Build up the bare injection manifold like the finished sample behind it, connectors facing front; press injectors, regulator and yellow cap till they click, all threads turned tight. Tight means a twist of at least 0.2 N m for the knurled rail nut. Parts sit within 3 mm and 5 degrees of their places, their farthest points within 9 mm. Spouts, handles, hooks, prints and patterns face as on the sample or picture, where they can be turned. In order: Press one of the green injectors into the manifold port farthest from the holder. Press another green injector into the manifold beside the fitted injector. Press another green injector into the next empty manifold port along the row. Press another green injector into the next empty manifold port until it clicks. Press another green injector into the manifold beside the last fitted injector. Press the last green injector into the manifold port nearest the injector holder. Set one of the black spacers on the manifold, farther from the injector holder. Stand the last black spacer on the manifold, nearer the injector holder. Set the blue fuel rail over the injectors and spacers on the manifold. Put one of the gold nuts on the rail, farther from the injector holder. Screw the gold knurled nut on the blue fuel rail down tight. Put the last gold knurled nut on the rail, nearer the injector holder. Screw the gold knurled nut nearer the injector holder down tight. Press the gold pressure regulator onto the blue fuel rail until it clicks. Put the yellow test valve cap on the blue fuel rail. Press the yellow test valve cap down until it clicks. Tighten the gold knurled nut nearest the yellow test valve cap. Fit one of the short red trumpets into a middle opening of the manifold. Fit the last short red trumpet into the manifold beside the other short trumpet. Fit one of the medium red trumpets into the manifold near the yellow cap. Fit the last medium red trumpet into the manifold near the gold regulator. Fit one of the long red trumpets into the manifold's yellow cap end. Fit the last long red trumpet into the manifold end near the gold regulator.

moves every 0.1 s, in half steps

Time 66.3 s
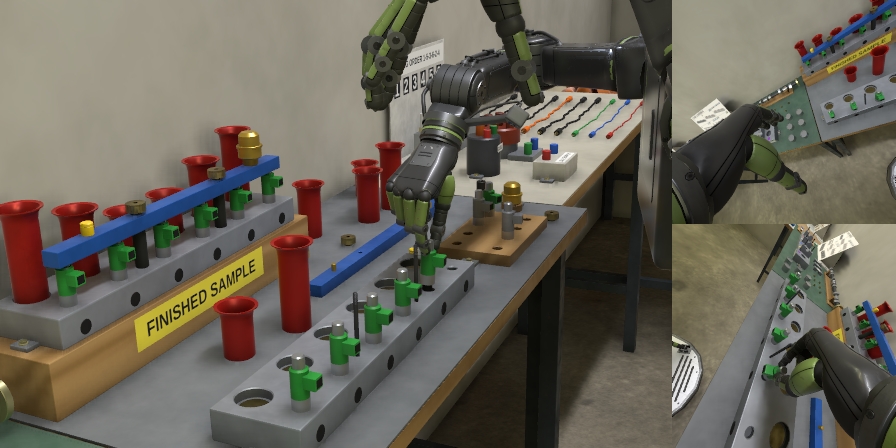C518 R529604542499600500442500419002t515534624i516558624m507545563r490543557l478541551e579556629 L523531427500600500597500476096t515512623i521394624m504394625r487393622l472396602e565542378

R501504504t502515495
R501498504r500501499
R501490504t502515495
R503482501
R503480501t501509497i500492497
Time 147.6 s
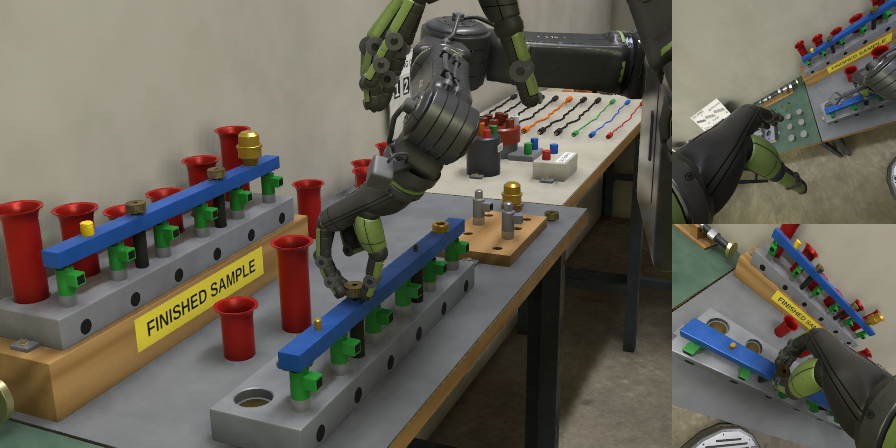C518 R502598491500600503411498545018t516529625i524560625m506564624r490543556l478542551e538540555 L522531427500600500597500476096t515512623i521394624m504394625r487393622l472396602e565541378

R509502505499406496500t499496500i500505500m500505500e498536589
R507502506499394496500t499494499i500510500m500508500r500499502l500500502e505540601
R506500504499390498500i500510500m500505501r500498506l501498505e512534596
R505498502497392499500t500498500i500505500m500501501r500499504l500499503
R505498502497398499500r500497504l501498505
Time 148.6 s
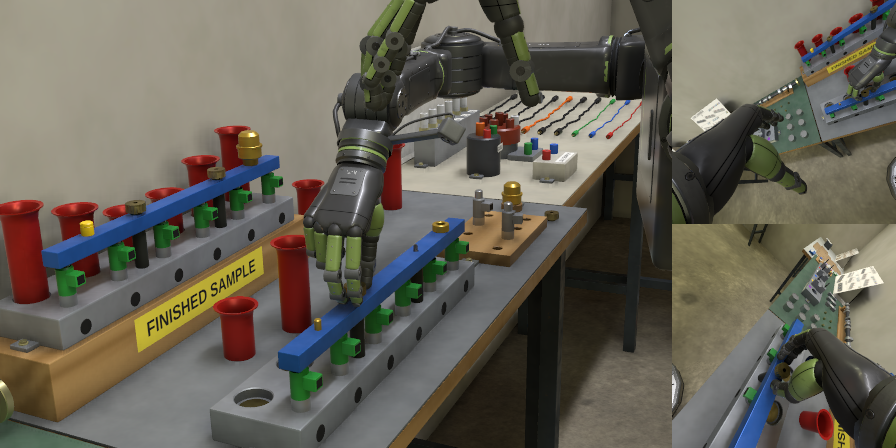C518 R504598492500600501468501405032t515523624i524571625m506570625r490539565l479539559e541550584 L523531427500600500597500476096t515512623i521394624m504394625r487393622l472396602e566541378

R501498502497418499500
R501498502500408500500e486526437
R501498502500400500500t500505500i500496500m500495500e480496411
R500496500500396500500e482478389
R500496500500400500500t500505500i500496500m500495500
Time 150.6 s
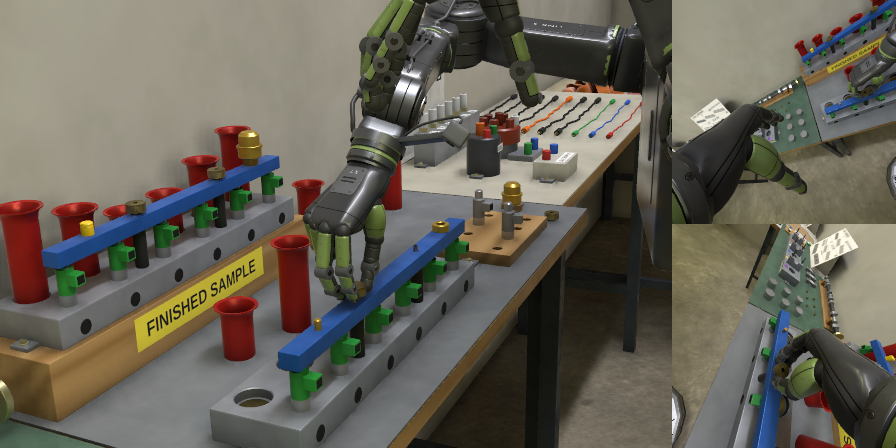C518 R503598492502600501431501428017t516530624i524561625m506563626r490540559l479540553e542538583 L522531427500600500597500476096t515512623i521394624m504394625r487393622l472396602e566541378

R502502506503596501500t501521493r500501498l500501498 Le496504500
R502502506501604502500r500501498
R504502505503608501500l500501499
R504500505503610501500
R504500505503610501500t500521493r499501499e493502400
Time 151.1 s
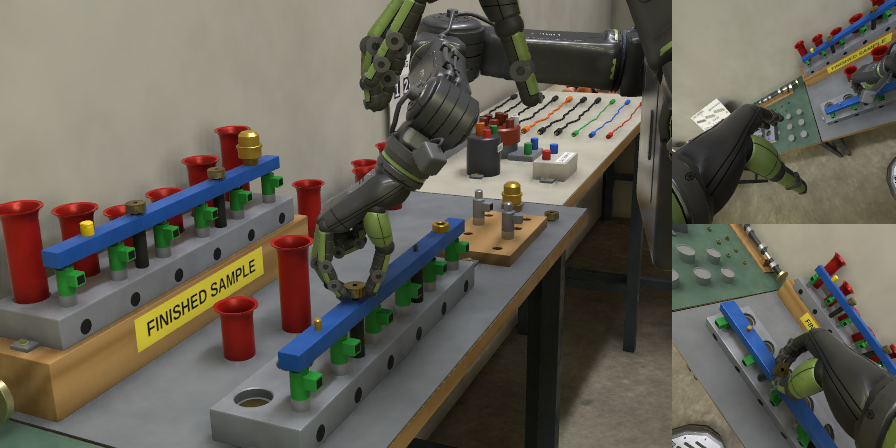C518 R503598492501600500401501513018t517529624i524562625m507562626r490542556l478542551e538541566 L523531427500600500597500476096t515512623i521394624m504394625r487393622l472396602e565541378

R503500503503610501500
R503498501503608501500t499517495i498492498m499488496
R504498500500588500500t500507498i499497499m500496498
R504498500500564500500t500499500i500501500m500501500r501499500
R504498500500536500500t500498500i500503500m500503500
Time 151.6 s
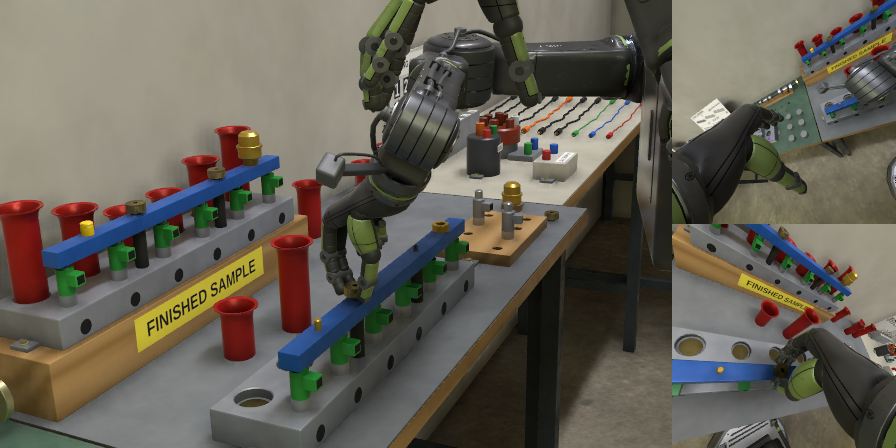C518 R502598492500600500445500583020t516528624i524562625m507563626r490542556l478542551e539545544 L522531427500600500597500476096t515512623i521394624m504394625r487393622l472396602e565541378

Rt500496500i500505500m500505500
Rt500494500i500507500m500508499r500500503l500499501
Rt499497500m500506499r500499503l501498505
Rm500503500r500499507l500498504
R502496499501480502500l501498504
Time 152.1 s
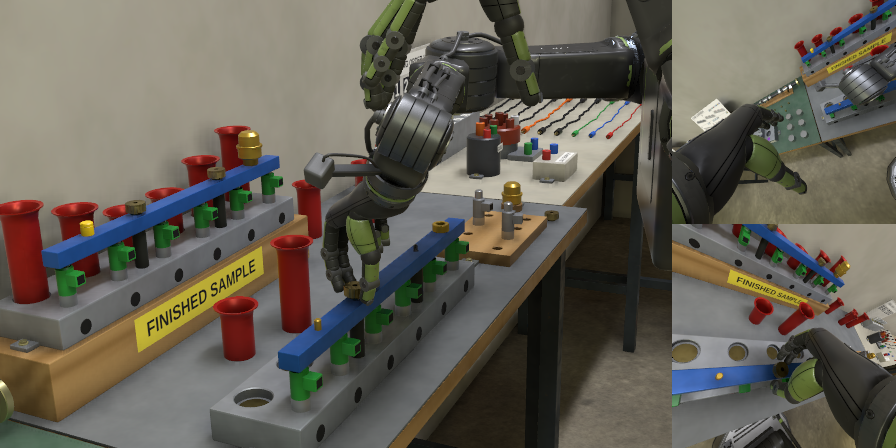C518 R503598492500600500449500586033t515523624i524570625m507571625r491540560l478540555e539546543 L523531427500600500597500476096t515512623i521394624m504394625r487393622l472396602e565541378

R502494499499456503500m500499500r499500503l501498503e495484532
R501494502498428501500r499500502
R503498503500406500500r500500502l500500502e495476579
R504498505500394500500r500500502e496502594
R503498503499392498500
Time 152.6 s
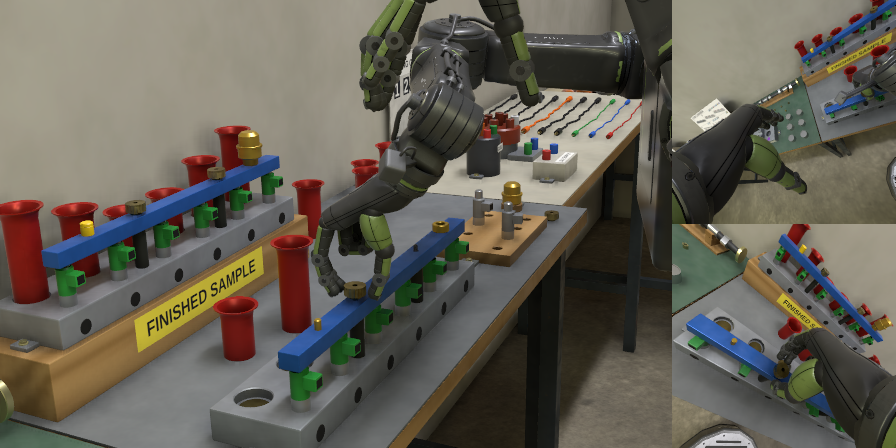C518 R503598492500600500406500534033t515523624i524571625m507570625r490540565l479538558e537542560 L523531427500600500597500476096t515512623i521394624m504394625r487393622l472396602e565541378

R503498503499392498500r500500501l500501501
R503498501498392501500
R503498501498396501500
R503498503498404501500e515514559
R501496504498410501500
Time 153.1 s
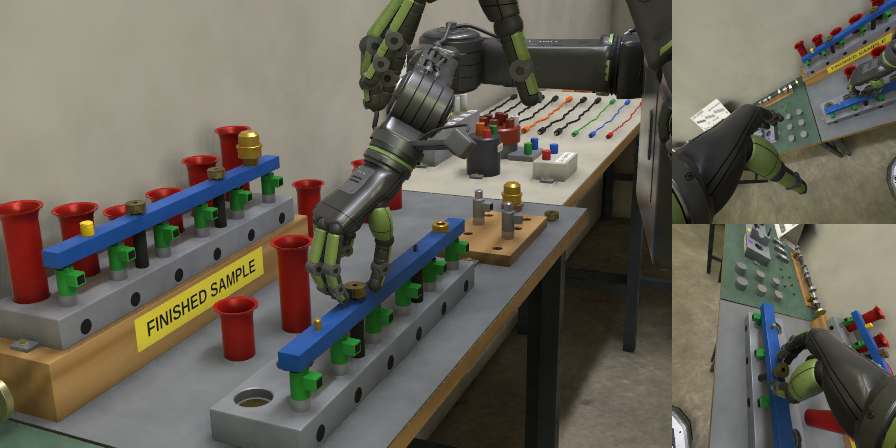C518 R503598492501600500414501449033t515523624i524571625m507570625r490540566l479539559e541546582 L522531427500600500597500476096t515512623i521394624m504394625r487393622l472396602e565541378

R499496503497416499500
R501500502499418498500
R500498500500418500500
R500498500498416501500
R501498502498414501500
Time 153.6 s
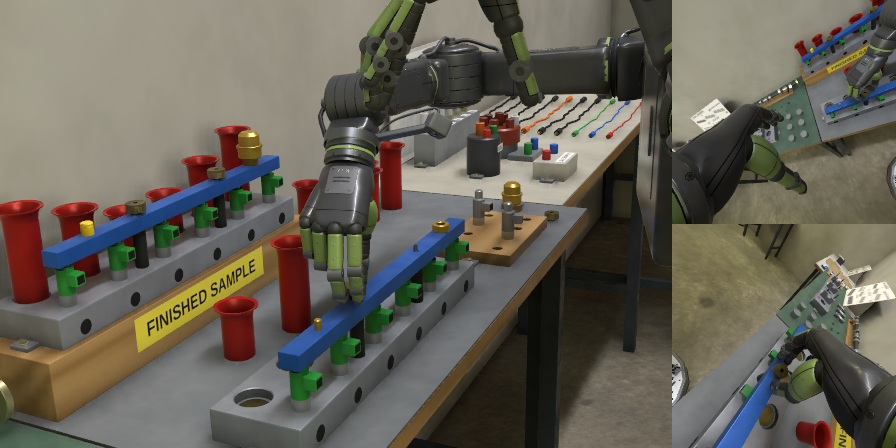C518 R503598492501600500482500402033t515523624i524571625m507570625r490540566l479539559e541553582 L522531427500600500597500476096t515512623i521394624m504394625r487393622l472396602e566541377

R503498503501406502500
R505500502501398502500t500505500i500496500m500495500e481488413
R503498501500396500500e484464393
R500494500498400501500t500505500i500496500m500495500
R502494499498418501500t500504500i500496500m500495500
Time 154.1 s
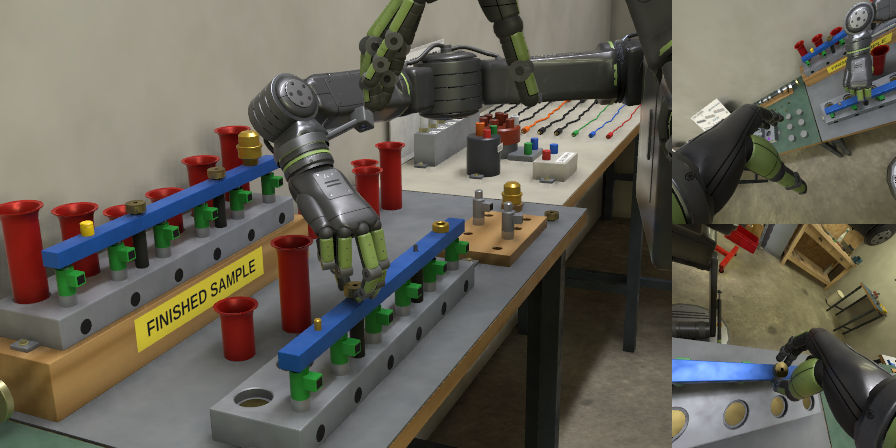C518 R502598492501600500566499425024t515527624i524567625m507565625r490540566l479539559e537552558 L522531427500600500597500476096t515512623i521394624m504394625r487393622l472396602e565541378

R503498501501446502500t500501500i500496500m500495500
R501498504501492502500t499500500i500496500m500495500
R504500505501538502500m499500500e494504556
R503500507501576502500t500511497i499497499m499497498r500500499l500500499
R502500506500600500500t502520494i498494498m499493496r500500497l500500497
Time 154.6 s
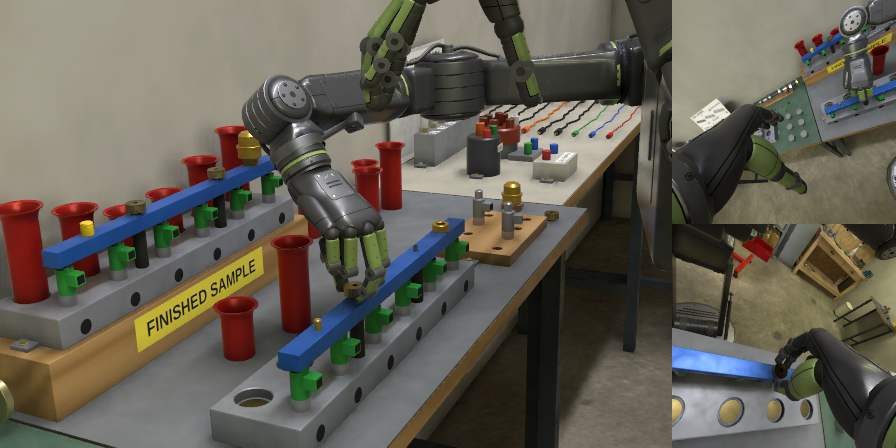C518 R503598492500600501562500422020t514528624i524563625m506563626r490540566l479539559e537552561 L523531427500600500597500476096t515512623i521394624m504394625r487393622l472396602e565541378

R501498504500608500500t504524492i498491497m500488495l501500497
R503498501500606500500t504522493i498490497r500500497
R504498500498594501500r500500497l501501498e516460567
R504496500498584501500m499488495r500500497l500501498
R504496500498580501500r500500497l500500498
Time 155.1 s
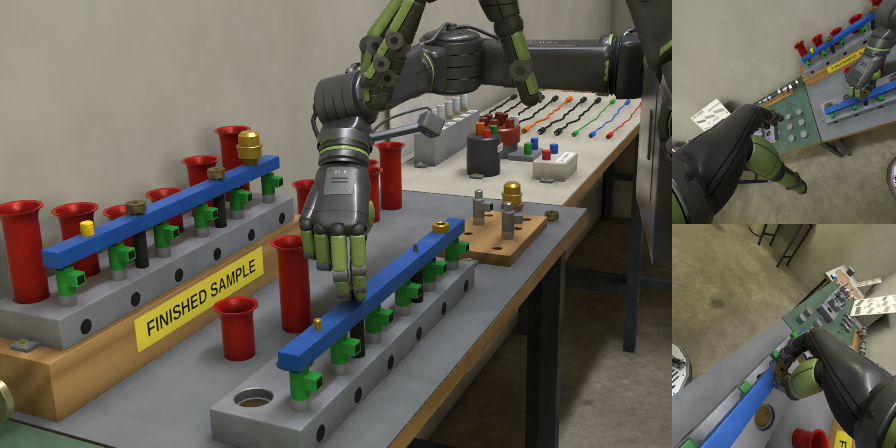C518 R503598492501600501478501402017t515530624i524563625m506562625r490540561l479540555e541545583 L522531427500600500597500476096t515512623i521394624m504394625r487393622l472396602e565541378

R504498500498576501500r500500497l500500498
R504498500498574501500e502478499
R506500500500576500500r500501498l500501498e494524490
R504500500500588500500e487546473
R504500500501600502500
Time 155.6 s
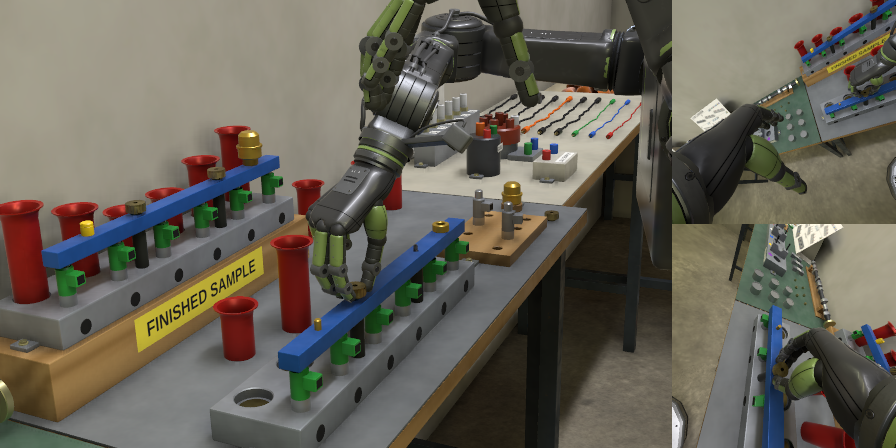C518 R503598492502600500419501442017t515530624i523563625m506562625r490541558l479541552e541543582 L522531427500600500597500476096t515512623i521394624m504394625r487393622l472396602e565542378

R504498499501606502500t503521493r499501499l500501499
R504500499501610502500e483510412
R504500499501610502500
R502498499502610499500r500501499
R502498499502610499500e500510390
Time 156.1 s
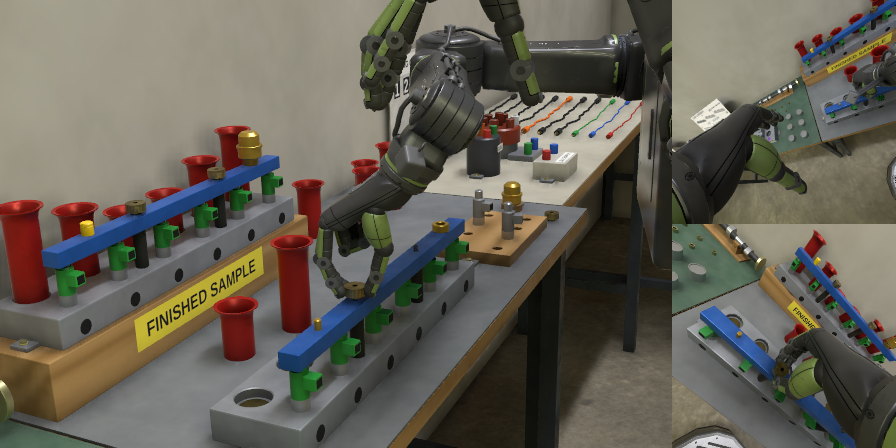C518 R503598492500600500407501536017t515530624i523563625m506562625r490542556l478542551e537546560 L523531427500600500597500476096t515512623i521394624m504394625r487393622l472396602e565541378

R502498499501604502500e507492396
R502498499501584502500
R503498501500556500500t502515496i499493498m500492497
R503498501500508500500t501504499i500498499m500497499
R503498501500462500500t500499500i500501500m500501500
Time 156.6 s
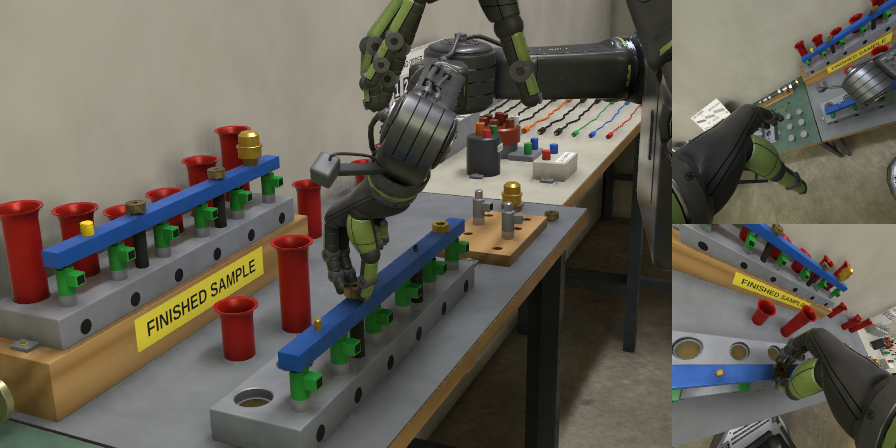C518 R503598492500600500443500582018t515530624i524563625m506563625r490542556l478542551e538546545 L522531427500600500597500476096t515512623i521394624m504394625r487393622l472396602e565541378

R503498501500424500500t500497500i500503500m500503500e494480561
R503498501498402501500t500495500i500505500m500506500r500500501
R504498500500392500500t500494500i500506500m500507500r500498503l500500503e497502591
R503498503500392500500t500496500i500504500r500498506l500499504
R503498503497392499500t500499500m501502500r500499504l501498506
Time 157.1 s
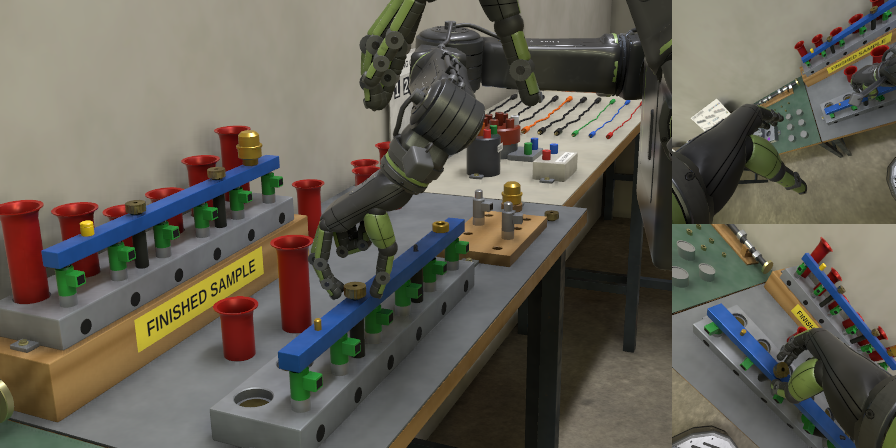C518 R503598492500600501401500510032t515523624i524570625m506571626r490540559l478541554e538545566 L523531427500600500597500476096t515512623i521394624m504394625r487393622l472396602e565541378

R503498503497392499500r500500503l500499503
R503498501498396501500r500500502l500500502
R503498501498400501500r500500502l500500502e514502552 Le500502500
R501498502498410501500r500500502e511474532
R499494503498420501500r500500502e506476515
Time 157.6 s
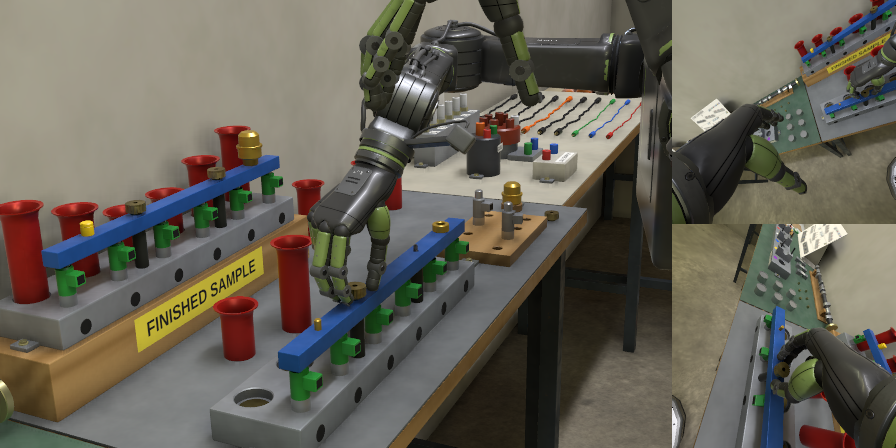C518 R504599492501600501433501426032t515523624i524570625m507571626r490540564l478540558e541545584 L522531427500600500597500476096t515512623i521394624m504394625r487393622l472396602e565541378

R499494503497422499500r500500502
R501500502499420498500l501499501
R501498502500420500500
R501498502500414500500
R503498501500406500500
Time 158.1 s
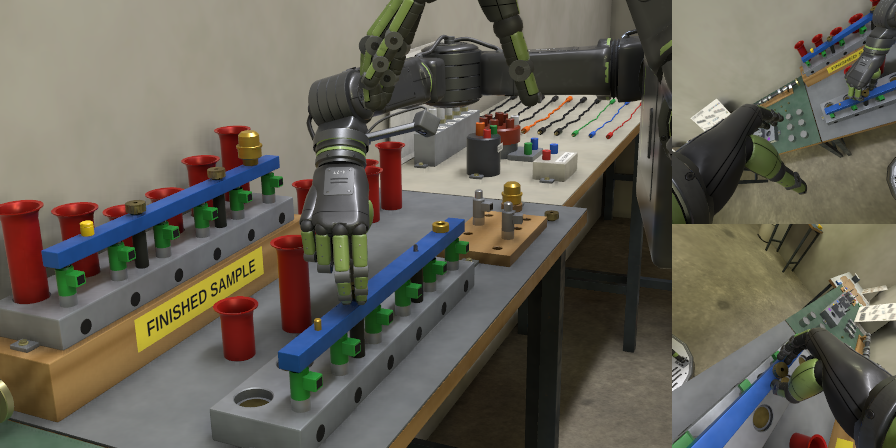C518 R503598492502600501500501400032t515523624i524570625m507571626r490540566l479539560e540553579 L522531427500600500597500476096t515512623i521394624m504394625r487393622l472396602e565541378

R503498501498398501500t500505500i500495500m500494500e484508410
R503498501499392503500
R500496500499398503500t500505500i500495500m500494500
R503498501500420500500t500504500i500495500m500494500
R503498503501446502500t500499500i500495500m500494500
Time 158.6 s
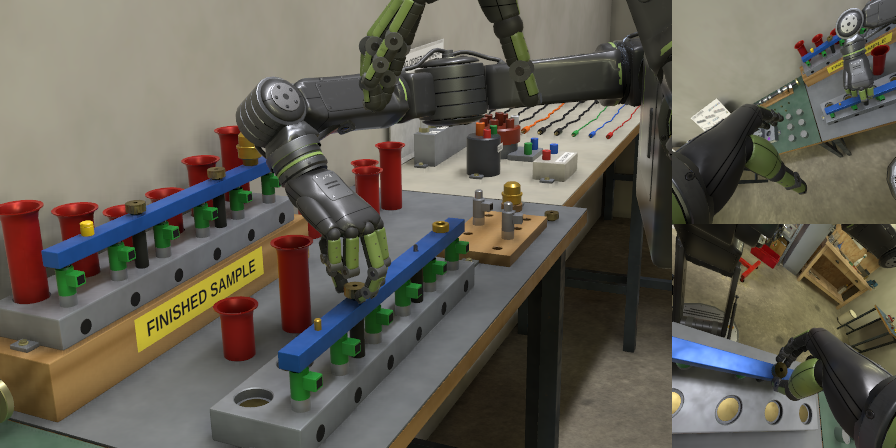C518 R502598492502600500577499436021t515527625i524564625m507563626r490540566l479539560e538553552 L522531427500600500597500476096t515512623i521394624m504394625r487393622l472396602e565541378

R503498503501472502500i500497500m500499500
R502498506503492501500t500509498i499497499m500497498
Rt501519495i499494498m499494497r500500497l500500498
Rt502525492i498490496m499489495
R501498504501510502500i498489496r500500497l501500497e495494510
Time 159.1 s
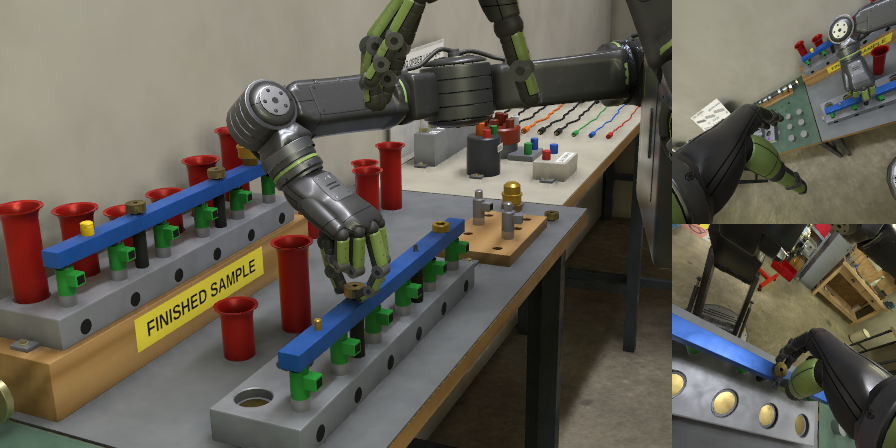C518 R502598492501600500584499446018t515530624i524563626m506562625r490540564l479539558e538552546 L522531427500600500597500476096t515512623i521394624m504394625r487393622l472396602e565541378

R503498503501530502500i498487496m500488495r500500497e494490550
R504498505501554502500l501501498
R504498505500580500500r500500497l500500498
R504498505500598500500
R504498505500606500500t505523492i498488496m499489495r500501497l500500498
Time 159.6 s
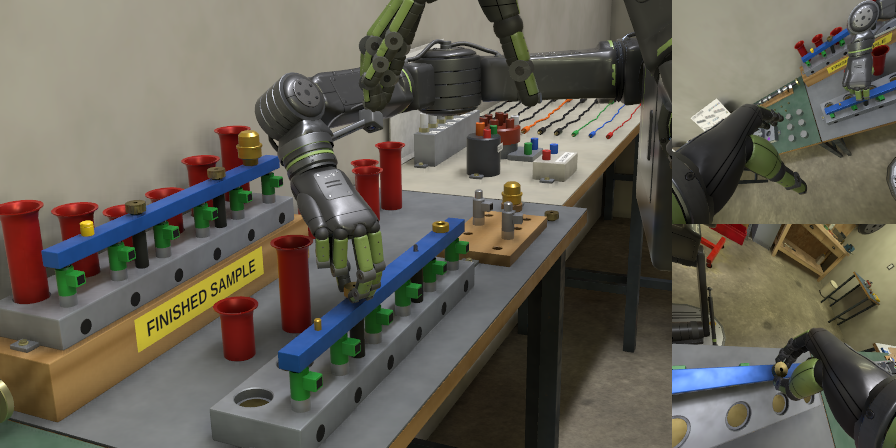C518 R502598492501600501544501410017t513530624i524563625m506561625r490540560l479539555e538551568 L522531427500600500597500476096t515512623i521394624m504394625r487393622l472396602e564541378

R504498505498604501500e515468588
R505496502498592501500r500501498l500501498
R505496502498580501500
R505496502498576501500
R506496500498572501500t506522492r499501499l500501499e512424497
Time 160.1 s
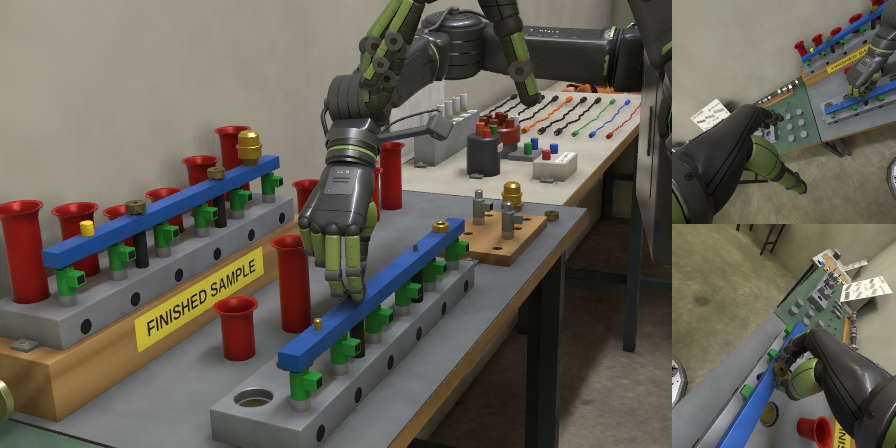C518 R503598492501600501464501407017t514530624i524563626m506561625r490541557l479540552e541539584 L522531427500600500597500476096t515512623i521394624m504394625r487393622l472396602e565541377

R506496500498570501500e508442486
R506498500500570500500e499488486
R508498499500578500500t505522493r500502499l500501499e488528481
R506498498500590500500e482540466
R506498498500600500500
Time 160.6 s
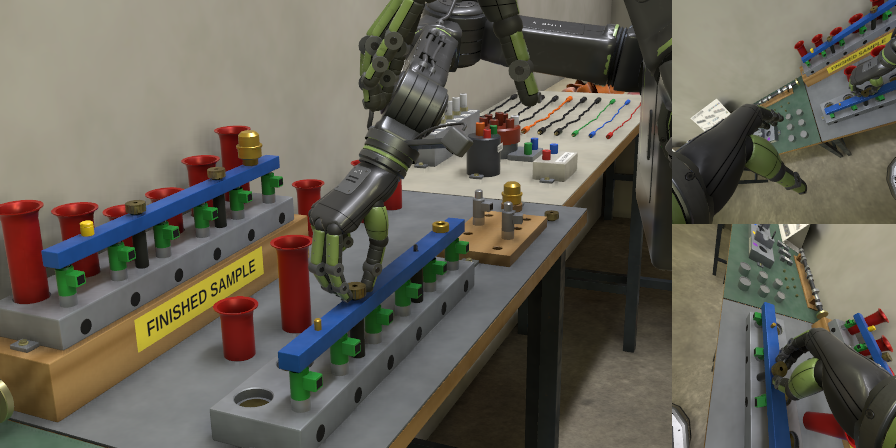C518 R503598493501600500412501453017t515530624i524564626m506561625r490543556l478542551e541537579 L522531427500600500597500476096t515512623i521394624m504394625r487393622l472396602e565541378

R506498498501606502500e482516421
R505498496501608502500
R503498497501610502500e491506396
R503498497501610502500
R501498497501610502500t503523492i498487495m500491496
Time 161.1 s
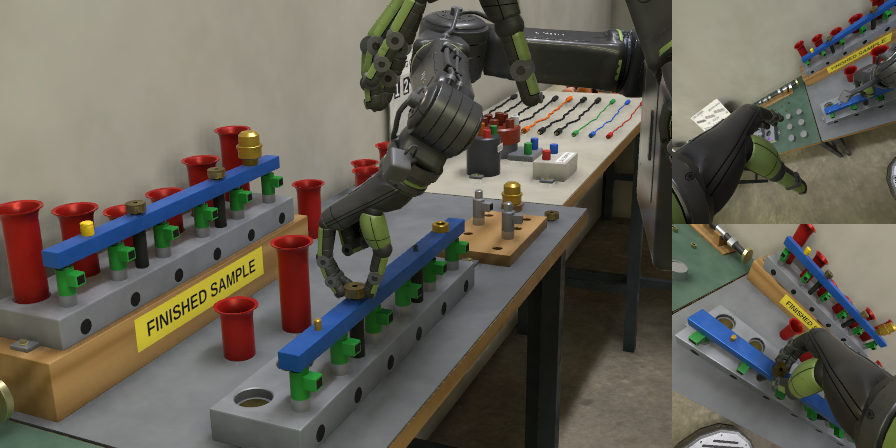C518 R503598493500600500412500547017t515530624i524563625m506560625r490544556l478542551e538540557 L523531427500600500597500476096t515512623i521394624m504394625r487393622l472396602e565542378

R501498497500594500500
R501498497501570502500t504521493i498488496m500492497e509514436
R502498499499528503500t503509498i499495499m500496499
R502498499499482503500t501499500i500501500m500500499
R500498500498438501500t501497500i500502500m500502499
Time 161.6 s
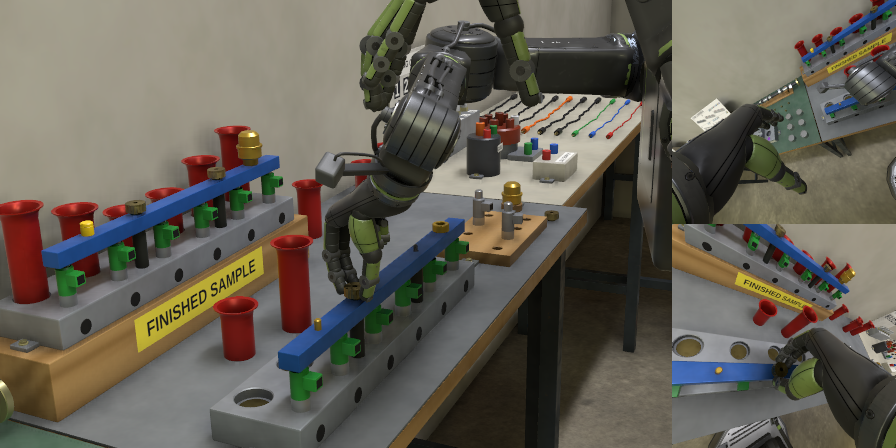C518 R503598492500600500439500580019t515529624i524564626m506561625r490544556l478542551e539542546 L523531427500600500597500476096t515512623i521394624m504394625r487393622l472396602e564541378

R500498500498408501500t500496500i500504500m500504500
R502498499500394500500t500494500i500507500m500508500r500499502l500499501e495508590
R504498500500390500500t500496500i500505500m500508500r500498506l501497503e499532595
R503498503498392501500i500502500m501505500r500499504l501498506 Le506500500
R503498503498392501500m501501500r500498506l501499504
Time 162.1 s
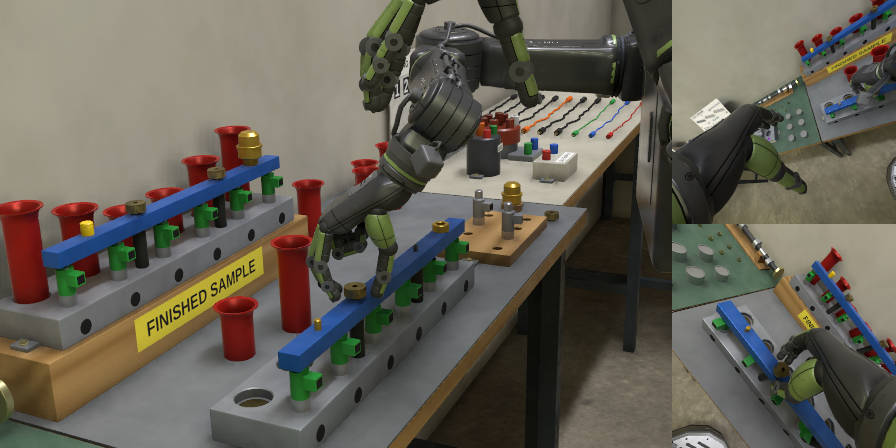C518 R503599492501600500400501499033t515523624i524571625m506571625r490542560l478540554e538545570 L522531427500600500597500476096t515512623i521394624m504394625r487393622l472396602e564542378

R503496503498394501500
R503498501499398498500r500498503l500500502
R501496502499406498500r500500502e512492542
R500496500498416501500r500500502l500500502e509482522 Le501504497
R500496500496422501500
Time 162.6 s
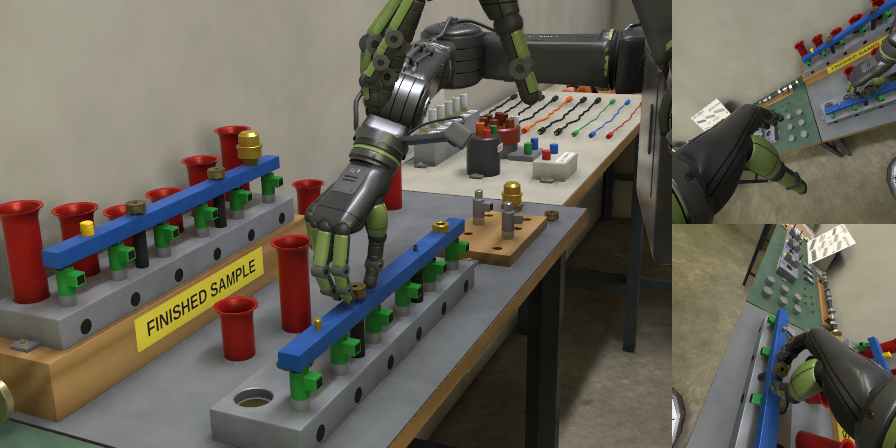C518 R503598492501600501439501421033t514523624i524570625m507571625r490540565l478540558e541545584 L522531427500600500597501476096t515512623i521394624m504394625r487393622l472396602e566541377

R501500502497422499500l501500501
R501492502498420501500l501500501
R501498502500416500500
R501498502500410500500
R503498501500400500500t501505500i500495500m500496500e482506415
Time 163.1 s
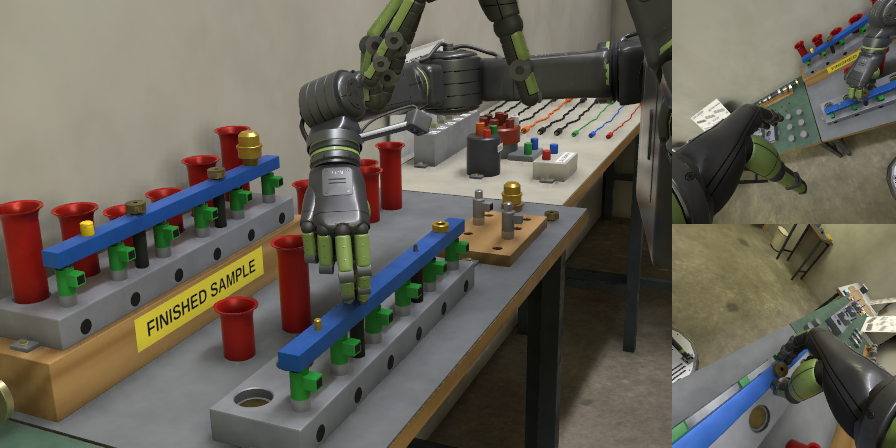C518 R503598492502600501510501401033t514523624i524570625m507571625r490540566l479540559e539555577 L522531427500600500597500476096t515512623i521394624m504394625r487393622l472396602e565541378

R504498500501394502500e482476395
R503496501499394503500t500505500i500494500m500496500
R501496502498412501500t500504500i500494500m500496500
R503498501500436500500t500504500i500494500m500496500
R501498504501482502500t500499500i500499500m500495501
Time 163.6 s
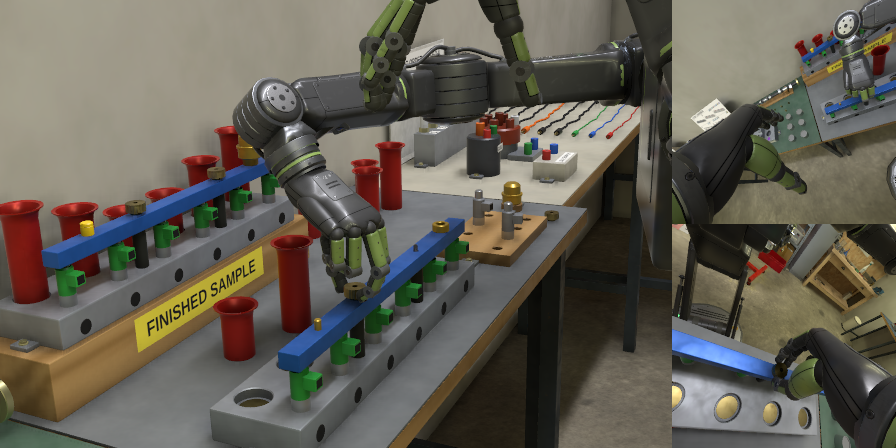C518 R502598492501600500578499437021t515528625i524564626m507565625r490540566l479540559e538551550 L522531427500600500597500476096t515512623i521394624m504394625r487393622l472396602e565541378

R502500506501530502500m500495500e496500545
R500500506501572502500m500497500
R502500506503596501500t501511498i499493498m499497498r500500499
R502500506500606500500t501520495i498489497m499492496r500500497l500500498
R501498504498606501500t502525492i498486496m499488494
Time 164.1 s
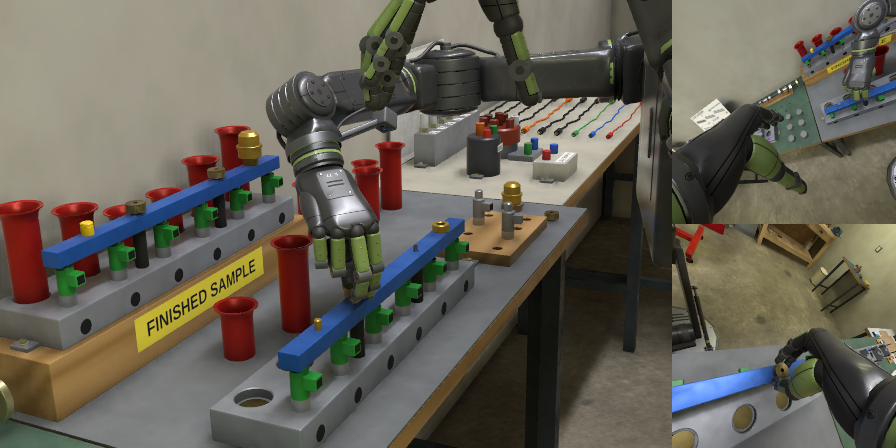C518 R503598492501600501531501405018t514529624i524562626m506563626r490540565l479540559e538552572 L522531427500600500597500476096t515512623i521394624m504394625r487393622l472396602e565541378

R501498502498598501500t503523492r500500497l501500497e516462573 Le504502500
R501498502498588501500r500500497
R503498501499580503500r500500497l501500498
R503498501501576502500r500500497l500500498
R503498503500572500500e504452494
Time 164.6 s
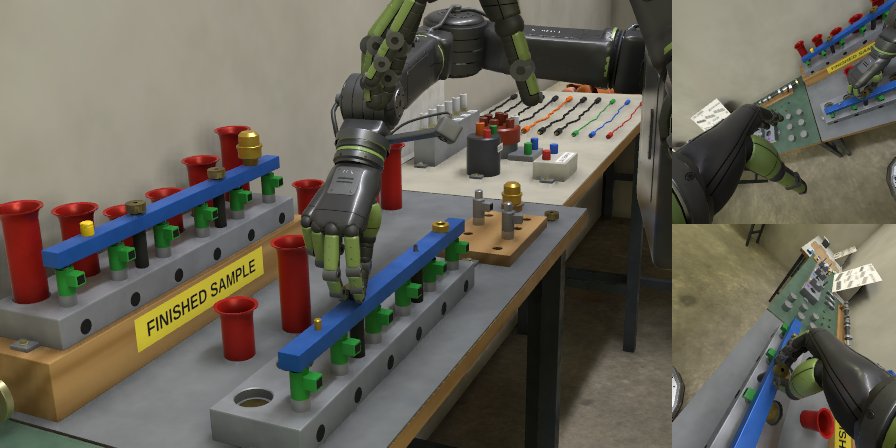C518 R503598492501600501454501411017t514530624i525561626m506563625r490540560l479540555e542539584 L523531427500600500597500476096t515512623i521394624m504394625r487393622l472396602e565541378

R503500503500574500500t504522492r500501497l500500498e498492490
R503500503500584500500e489532478
R503500503500594500500i496487495l500501498
R503500503500602500500
R503500501500608500500t504521493r499501499
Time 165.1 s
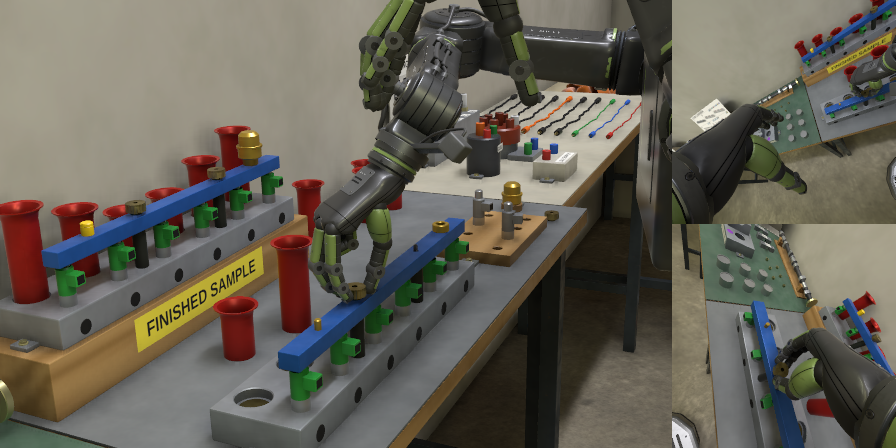C518 R503598492501600500404501471017t515531624i524562626m506563625r490540557l479541552e540540576 L522531427500600500597500476096t515512623i521394624m504394625r487393622l472396602e565541378

R503500501500612500500
R503500503502610499500r500501499l500501499
R503500503502608499500e498510396
R503500503502606499500t502519494i498488496m500491496r500501499
R503498503502590499500t501508498i499495499m500496499
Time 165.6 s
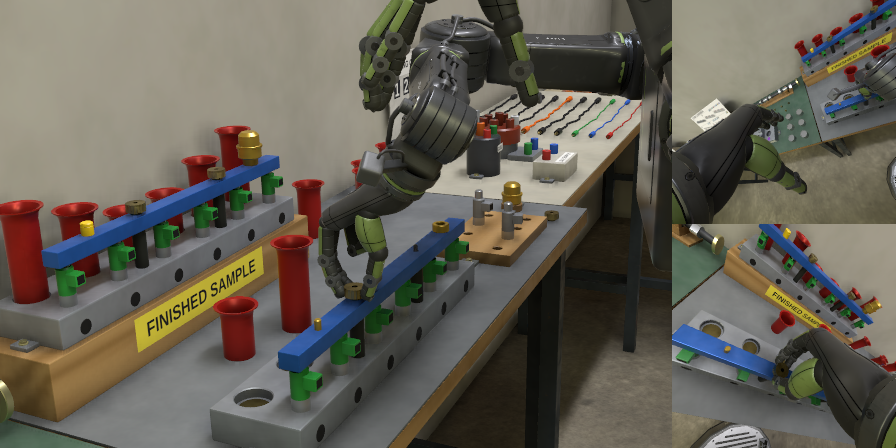C518 R502598492500600500424500565017t515530624i524561626m506562625r490542556l478542551e538542551 L522531427500600500597500476096t515512623i521394624m504394625r487393622l472396602e565541378

R503498503500568500500t500499500i500501500m500501500r500499501l500499501
R505498502500540500500t500498500i500503500m500503500r500499501
R505500502500516500500t500496500i500505500m500505500
Rt500493500i499509500m500507500r500500503l500500502
Rt500495500i500507499m500505500r500499503l500500503
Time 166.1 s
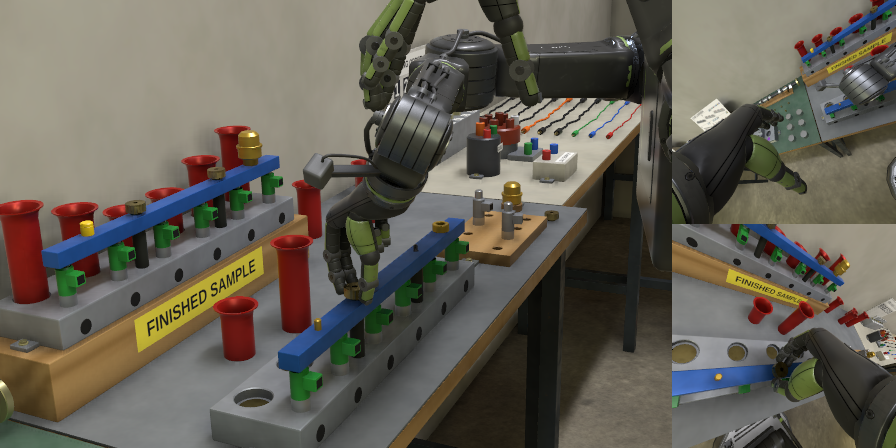C518 R503598492500600500450500587028t515525625i524568626m506568626r490541558l478541552e539545543 L522531427500600500597500476096t515512623i521394624m504394625r487393622l472396602e565541378

Rt500498500i500503500l501499502
R500496500501498502500t500501500r500500505l501498503
R500496500501482502500i500499500m501500500r500500505l501498503
R502496499500458500500l501499503
R503496503498430501500r500500502e493474554
